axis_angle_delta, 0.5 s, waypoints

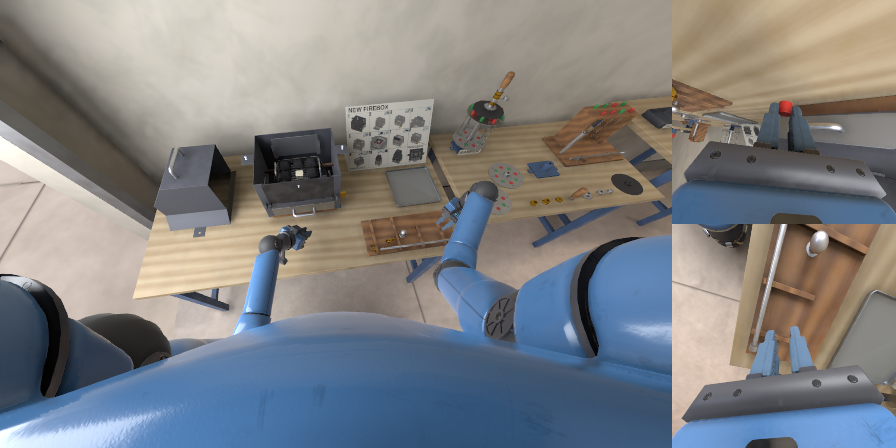R 498 -460 114, 5 14 -99, 83 55 12, 20. L 515 94 71, 56 -44 -71, 62 78 0, 17. Base. Camera 95 -4 905, 48 -3 -88, -6 -100 0

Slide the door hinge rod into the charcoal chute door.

right position: -3.3 -4.8 -4.2; rotation: 0.14 0.29 -0.95 29.3
left position: 0.0 0.0 0.0; gripper: 0.0
base: 0.0 0.0 0.0
